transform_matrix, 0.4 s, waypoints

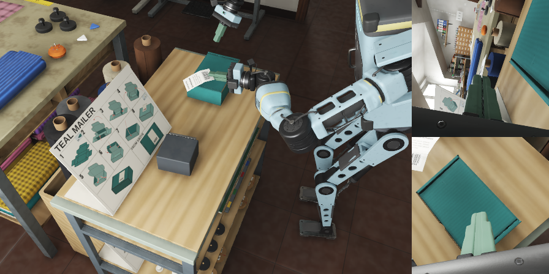R 620 -117 1018, 33 37 -86, 74 -67 0, 0. L 608 73 983, 98 -17 -11, -10 3 -99, 0. Base. Camera 431 1181 1895, 12 -65 -75, -98 -18 0
right matrix: 0.580 0.743 0.335 0.620 0.642 -0.669 0.374 -0.117 0.502 -0.002 -0.865 1.018; gripper: 0.000
left matrix: -0.170 -0.105 0.980 0.608 -0.986 0.025 -0.168 0.073 -0.007 -0.994 -0.107 0.983; gripper: 0.000
base: 0.000 0.000 0.000

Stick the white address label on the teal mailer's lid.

right matrix: 0.580 0.743 0.335 0.620 0.642 -0.669 0.374 -0.118 0.502 -0.002 -0.865 1.018
left matrix: -0.578 -0.091 0.811 0.584 -0.816 0.069 -0.574 -0.018 -0.003 -0.993 -0.114 0.981; gripper: 0.001
